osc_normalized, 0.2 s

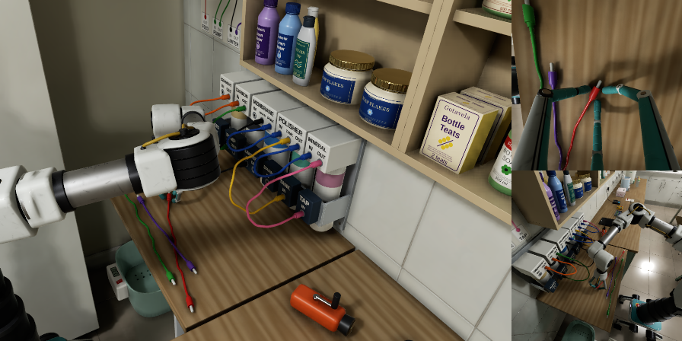R 528 52 13, 7 14 -99, 88 -48 0, 26, tips 0 -21 199, 16 10 198, -15 11 198. Base. Camera 126 -899 780, 51 67 -54, 82 -57 8

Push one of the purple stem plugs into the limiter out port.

[-0.019, 0.002, 0.111, 0.043, -0.002, 0.028, 0.67, 0.000, 0.011, -0.002, 0.000, 0.000, 0.000, -0.006, -0.004, 0.003, 0.000, 0.000, 0.000]
